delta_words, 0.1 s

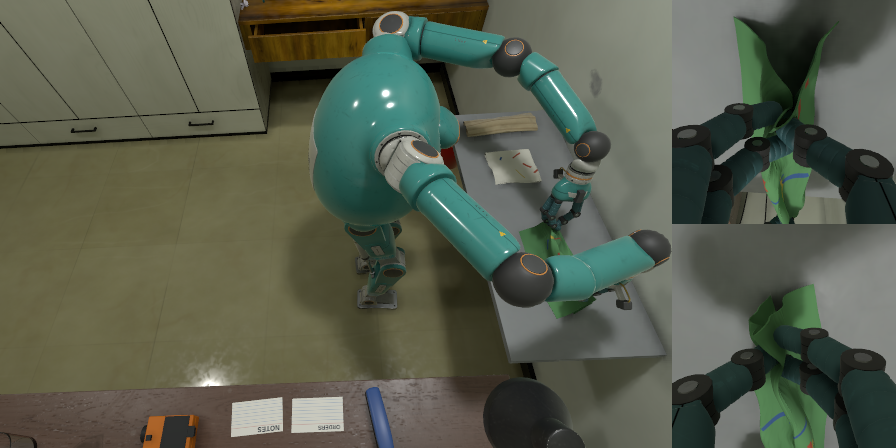R 570 907 348, 0 100 0, -100 0 -4, 0, tips 0 -10 146, 12 1 146, -12 1 147. L 561 906 549, -3 95 -31, 100 4 2, 0, tips 0 4 145, 12 -9 146, -12 1 145. Base. Camera 1840, -4 85 53, 100 5 0

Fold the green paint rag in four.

R up 14 away 2 tipright 1t500523488i500484491m500483490 L right 1 up 14 away 3 tipright 1t500492496i500506498m500504498
